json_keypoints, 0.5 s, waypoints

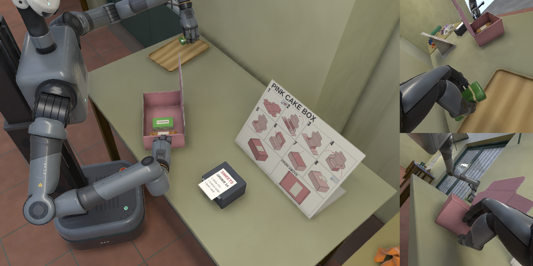R 372 -206 48, 14 60 -79, 18 77 62, 29, tips 17 24 123, 26 70 124, 6 70 125, -15 71 121. L 582 389 119, 0 4 -100, -20 98 4, 35, tips 17 -20 124, 26 -72 124, 6 -72 125, -14 -67 121. Base. Camera 366 -1006 1107, 12 62 -77, 98 -19 0
{"right": {"points": [355.2, -277.5, 142.4, 367.7, -224.6, 32.6, 376.8, -186.7, 63.0], "thumb": [17.0, 24.2, 123.1], "index": [25.6, 70.1, 124.4], "middle": [5.6, 70.2, 124.7], "ring": [-14.7, 70.5, 120.7]}, "left": {"points": [582.1, 384.0, 238.8, 576.3, 415.3, 119.9, 587.4, 361.9, 117.9], "thumb": [17.3, -20.4, 123.9], "index": [25.8, -71.6, 124.5], "middle": [5.6, -71.6, 124.6], "ring": [-14.3, -66.6, 121.0]}, "base": [0.0, 0.0, 0.000]}

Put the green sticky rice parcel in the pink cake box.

{"right": {"points": [355.1, -277.6, 142.4, 367.7, -224.8, 32.6, 376.8, -186.8, 63.0], "thumb": [17.1, 23.9, 123.2], "index": [25.6, 70.3, 124.4], "middle": [5.6, 70.4, 124.8], "ring": [-15.1, 70.7, 120.7]}, "left": {"points": [513.3, 284.6, 254.3, 511.4, 318.6, 136.3, 515.5, 267.2, 132.8], "thumb": [17.1, -22.5, 123.6], "index": [25.8, -70.5, 124.5], "middle": [5.6, -70.7, 124.6], "ring": [-14.4, -65.6, 120.7]}}
